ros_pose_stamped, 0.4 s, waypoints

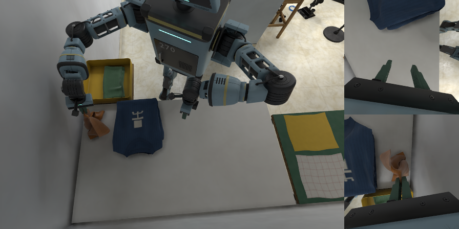R 589 -292 281, 22 -14 -97, 68 -68 26, 4. L 355 193 290, 13 1 -99, -98 -11 -13, 52. Base. Camera 679 267 1114, -32 -15 -94, -45 89 1
right_pose: {position: {x: 0.5893, y: -0.2922, z: 0.2806}, orientation: {x: 0.915, y: 0.382, z: 0.075, w: 0.108}}
right_gripper: {position: 0.0042}
left_pose: {position: {x: 0.3550, y: 0.1932, z: 0.2901}, orientation: {x: -0.745, y: 0.664, z: -0.044, w: 0.049}}
left_gripper: {position: 0.0520}
base: {forward: 0.0000, left: 0.0000, turn_left: 0.000}

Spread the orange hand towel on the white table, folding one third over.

right_pose: {position: {x: 0.5917, y: -0.2883, z: 0.3557}, orientation: {x: 0.892, y: 0.407, z: 0.115, w: 0.160}}
right_gripper: {position: 0.0000}
left_pose: {position: {x: 0.3549, y: 0.1933, z: 0.2895}, orientation: {x: -0.745, y: 0.664, z: -0.044, w: 0.048}}
